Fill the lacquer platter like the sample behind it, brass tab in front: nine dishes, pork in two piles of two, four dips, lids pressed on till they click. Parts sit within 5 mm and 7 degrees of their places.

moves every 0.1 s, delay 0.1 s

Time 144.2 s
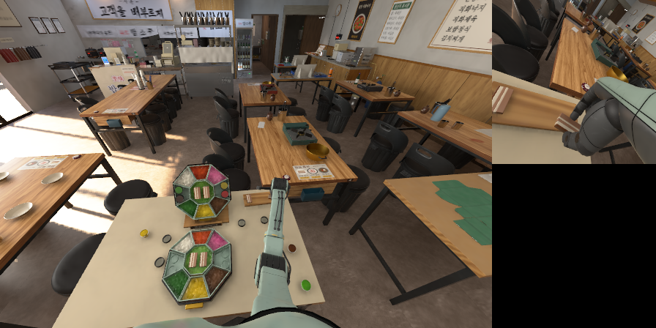C540 R539701407500600501537499593014t520533648i521577650m508553580r486550571e515659293 E538540

R487499483499527499500
R486500482499527499500
R486499482499527500500
R486500481499528500500
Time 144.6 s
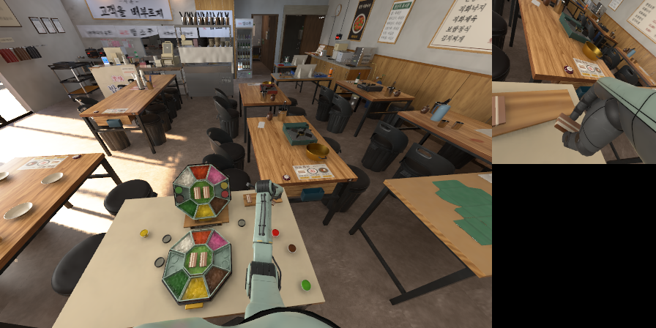C540 R533701400500600501571499571014t520533648i521577650m508553580r486550571e508661290 E538540

R487501481499528500500
R487501481499528500500
R486501482499527500500
R488502485498524500500
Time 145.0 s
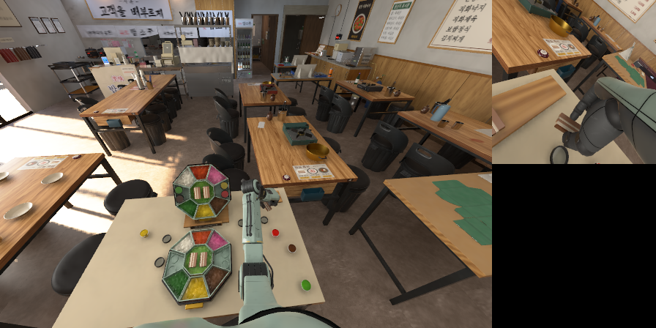C540 R526701390500600502595500531014t520533648i521577650m508553580r486550571e503660292 E538540

R490502487498520500500t501504500i500497500
R493501490499515500500
R495501493499510500500
R497500497499505500500t501505499i501495499
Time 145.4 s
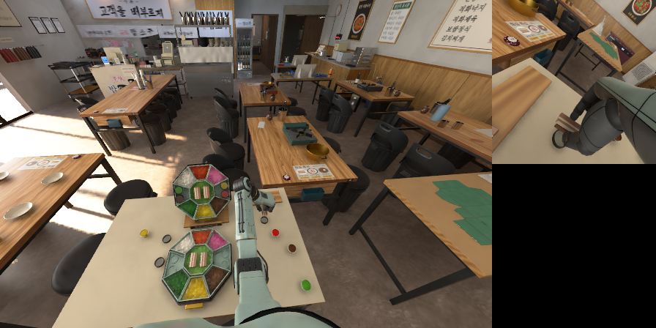C540 R523702386500600501600500508013t520533649i521578650m508553580r486550571e501659294 E538540

hold
hold
hold
B496500498
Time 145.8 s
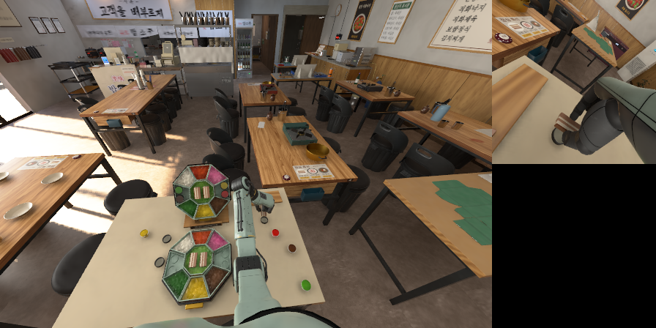C540 R523702386500600501600500506013t520534649i521578650m508553580r486550571e500658295 E538540

B488500494
B479500489
B470500484
B463501479
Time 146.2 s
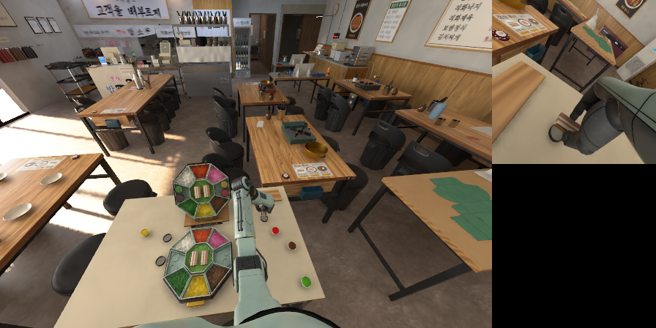C540 R523702385500600500600500506013t520534648i521577650m508553580r486550571e499658293 E538540

R500499498 B456501476
R501500499 B450501475
B446501473
B443502470
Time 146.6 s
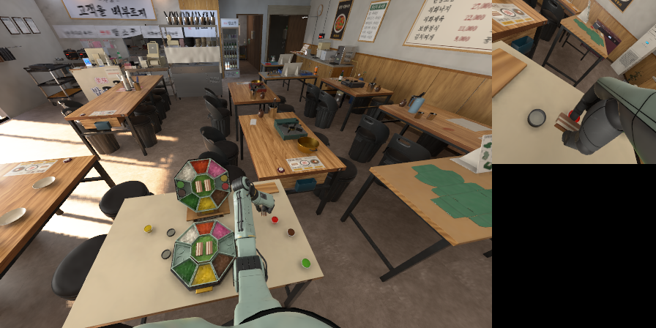C540 R523702385500600500600500506013t520534648i521577650m508553580r486550571e500658294 E538540

B440502469
B439502470
B439502470
B441502470
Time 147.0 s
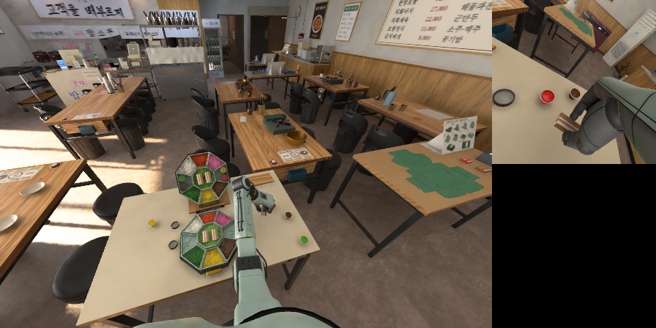C540 R523702386500600500600500506013t520534648i521577650m508553580r486550571e499658292 E538540

B444502472
B448501475
B453501478
B460501479
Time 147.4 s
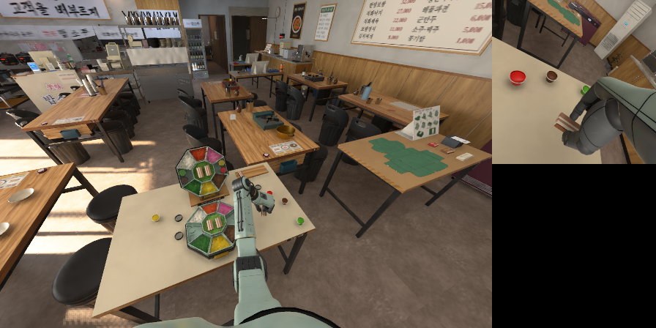C540 R523702386500600501600500506013t520534648i521577650m508553580r486550571e500658293 E538540

B467501482
B475501488
R500501501 B483500493
B492500497
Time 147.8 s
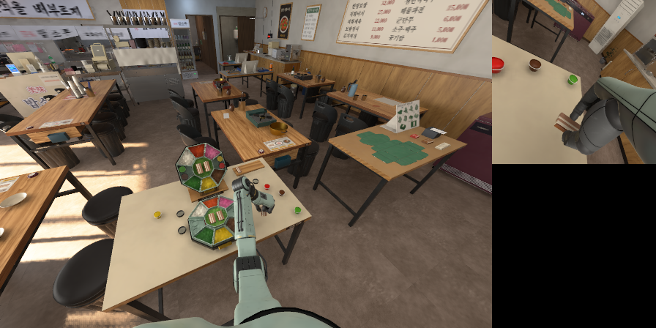C540 R523702386500600501600500506013t520534648i521577650m508553580r486550571e500659295 E538540

B498500503
B501500514
R501500501 B501500527
R499499500 B500500539
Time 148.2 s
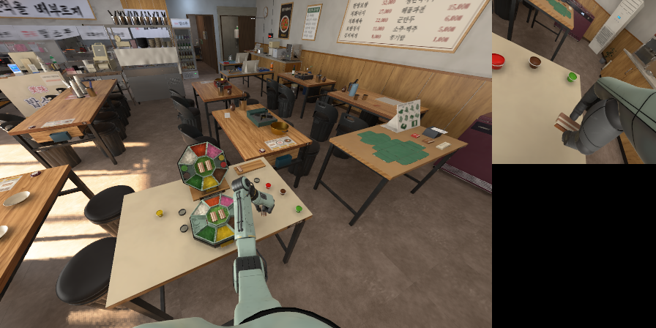C540 R523702385500600500600500506013t520534648i521577650m508553580r486550571e499658294 E538540

R497499500 B500500548
B500500555
B500500558
B500500557
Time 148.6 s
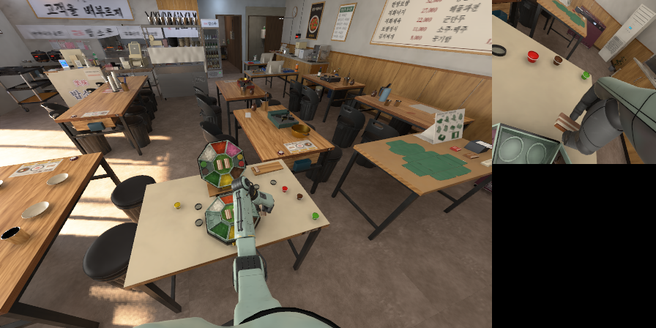C540 R522702386500600500600500506013t520534648i521577650m508553580r486550571e499658295 E538540

B500500553
B500500547
B500500538
B500500526
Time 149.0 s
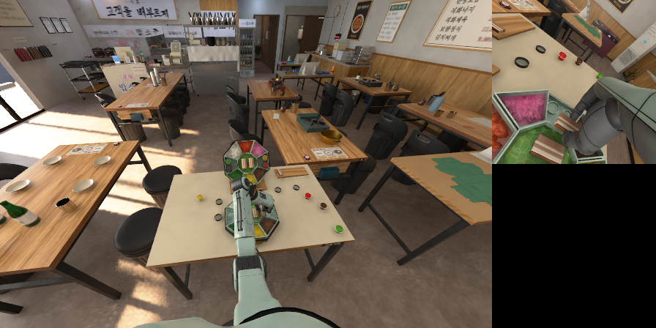C540 R522702386500600500600500506013t520534648i521577650m508553580r486550571e499658295 E538540

R502500500 B500500512
R503500499
R502500499
hold
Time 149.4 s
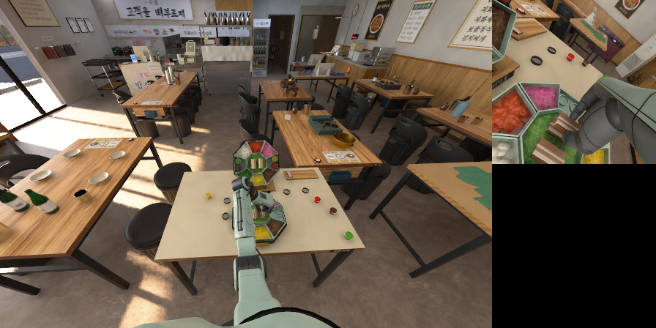C540 R523702385500600500600500506013t520534648i521577650m508553580r486550571e500658295 E538540

hold
R497500502
R495499504500501500500
R496499504
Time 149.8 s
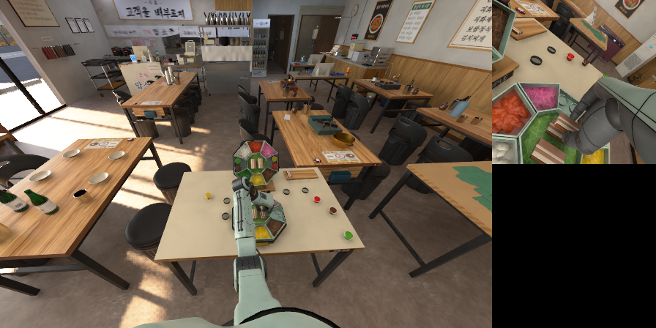C540 R522702386500600500600500506013t520534648i521577650m508553580r486550571e500658296 E538540

R498500502
hold
hold
hold
hold
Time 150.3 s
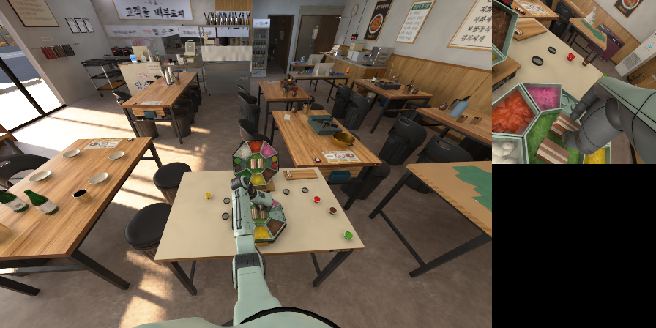C540 R521702387500600500600500505013t520534648i521577650m508553580r486550571e500657296 E538540

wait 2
R499500500
hold
R499500500
R500500499
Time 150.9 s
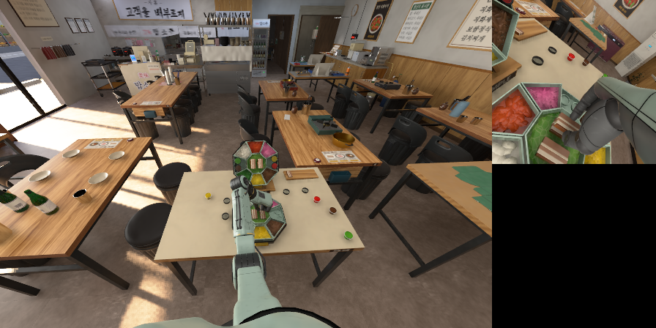C540 R521702387500600500600500505013t520534648i521577650m508553580r486550571e499657296 E538540

hold
hold
R501501500499497500500
R502503500499493500500
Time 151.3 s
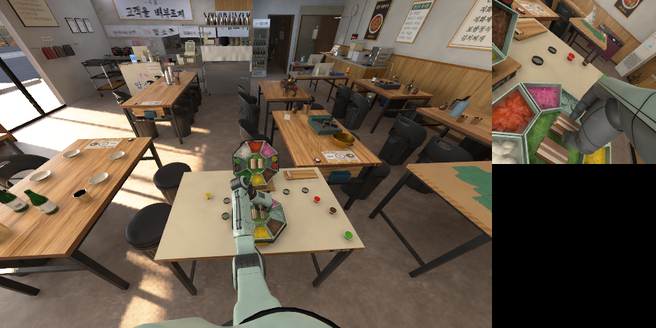C540 R521702387500600500600500507013t520534648i521577650m508553580r486550571e500657296 E538540

R503505500500492500500
R502507499500493500500
R501508500500496500500t500504499i500494498
R500510500
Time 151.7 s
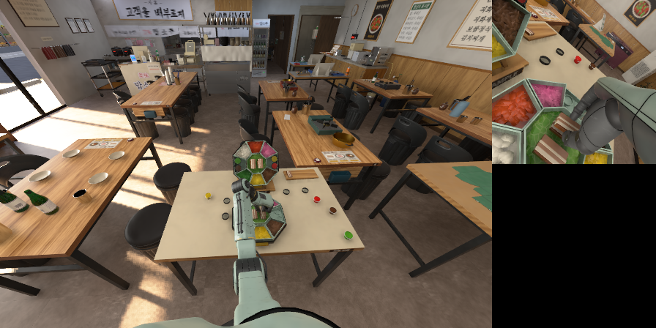C540 R522705387500600499599500516013t520534648i521577650m508553580r486550571e500659293 E538540

R500510500
R500507500
R500504500
R500503499i500497500
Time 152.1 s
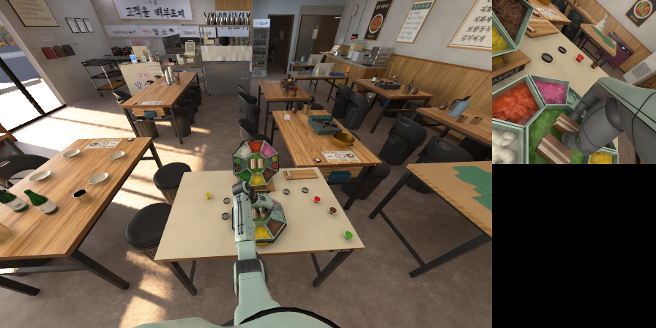C540 R522708387500600499599500516013t520533649i521576649m508553580r486550571e500660293 E538540

Rt500501500i500499500
Rt500499500i500500499
Ri500500499
Rt500499500i500501500
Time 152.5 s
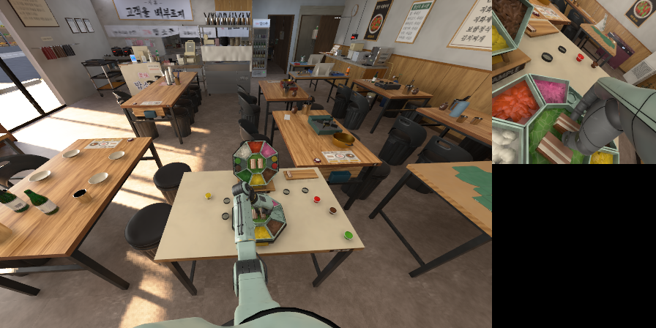C540 R522708387500600499599500516014t520532649i521577649m508553580r486550571e500660292 E538540

Rt500499500
Rt500496500i499503500
Rt500494500i499505500m500500503r500499503
Rt500495500i499506500m500498504r500499505
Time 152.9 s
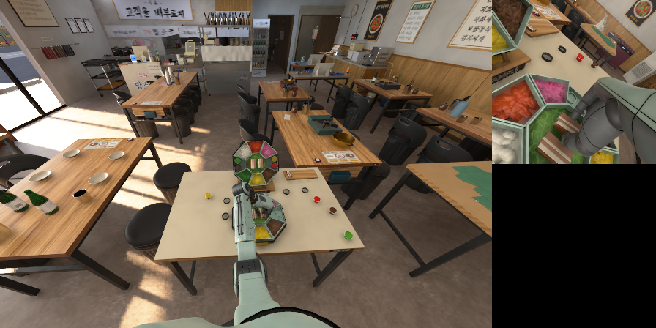C540 R522709387500600499599500516021t520528649i520582650m508553581r486549572e500660292 E538540

Rt500498500m500498505r500499506
Rm500499504r500499505
Rr500500504
Rm500500503
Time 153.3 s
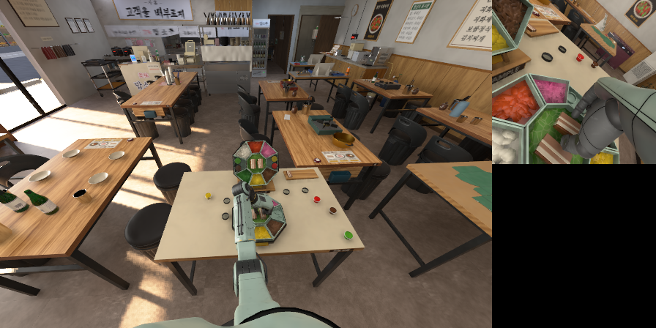C540 R522709387500600499599500516023t520527649i520585650m508551586r486548578e500660292 E538540

Rm500500503
Rm500501502
Rt500502500i500499500m499502502
Rt500505500i501496500
Rt500508500i501492500
Rt500510500i501489500
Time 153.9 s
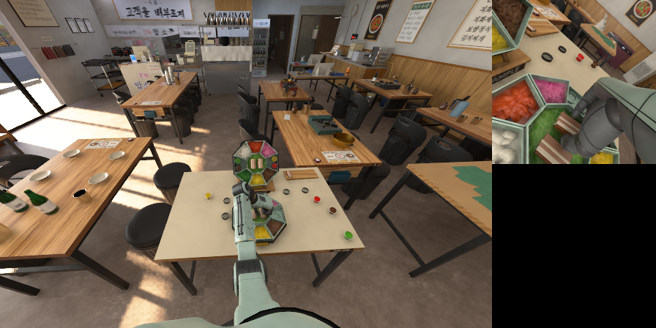C540 R522709387500600499599500516020t520530649i520583650m508552589r486549579e500660292 E538540

Rt500502500i500498500
Rt500503499i500497499m500500497r500500497
Rm500500496
Rt500507499i500494499r500500496
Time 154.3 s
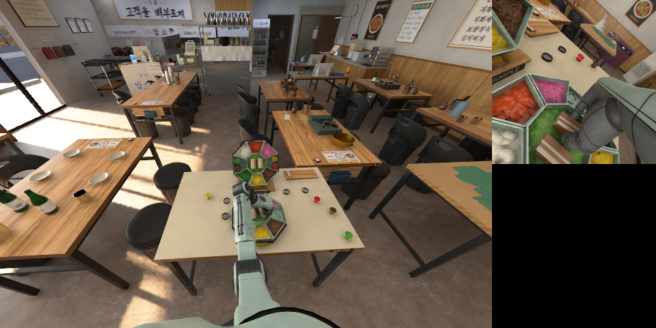C540 R522709387500600499599500516015t520532649i520580650m508553588r486549578e500660292 E538540

Rm500500496r500500497
Rm500500496r500500497
Rr500501497
Ri501495499m500500497r500501497
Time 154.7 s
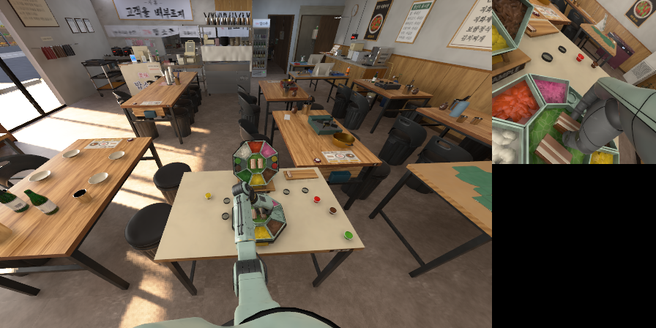C540 R522709387500600499599500516013t519534649i520579650m508553583r486549574e500660292 E538540

R500498500
R500497500
R500497501500503500500
R501498501500506500500
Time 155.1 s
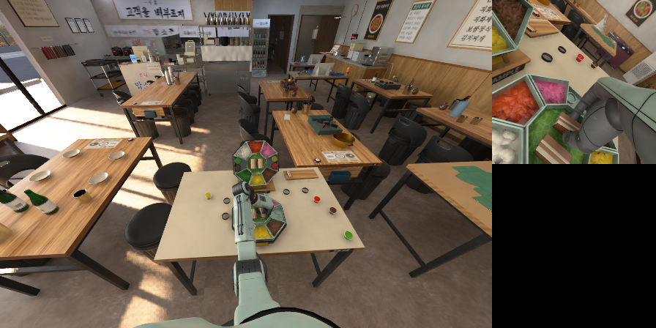C540 R522708387500600499599500516012t519535649i521579650m508553581r486550571e500659293 E538540

R501500500500506500500
R500501500500506500500
R500501501500504500500
R500501500
